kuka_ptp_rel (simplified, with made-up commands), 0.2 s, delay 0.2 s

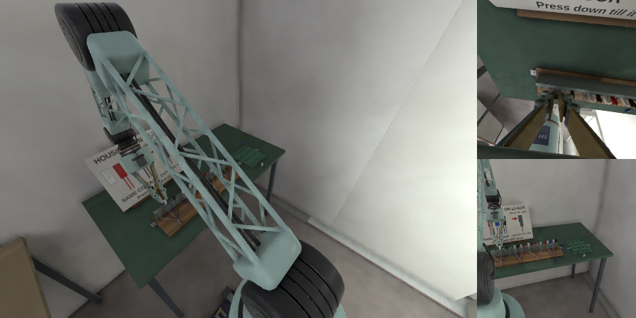R joints 4 54 93 -2 67 -2, 679 -53 107, -57 0 -82, 0 -100 0, 10. Torso joints 181. Camera 35 145 820, 49 -58 -65, -76 -64 0

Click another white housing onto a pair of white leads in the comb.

PTP_REL {A1 0.00, A2 0.61, A3 0.00, A4 -0.01, A5 -0.61, A6 0.03}
GRIP(0.0)
